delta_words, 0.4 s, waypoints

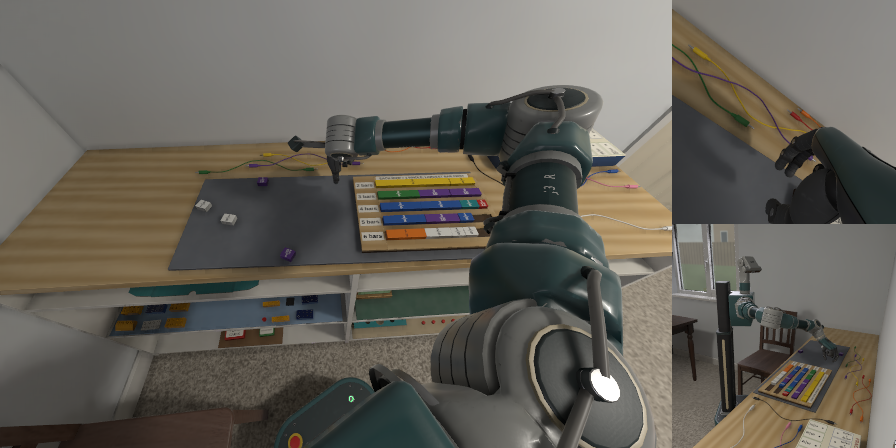R -1 478 553, 1 100 4, -1 -4 100, 33, tips 15 23 124, 24 71 125, 6 71 125, -10 40 66, -21 39 60. Base. Head -32 52. Camera 542, 0 79 61, 100 0 0

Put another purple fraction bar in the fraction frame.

R left 167 down 1 away 15 cw 1 close 1t500500500i500500500m500500500r500500499l500500500 B500500500
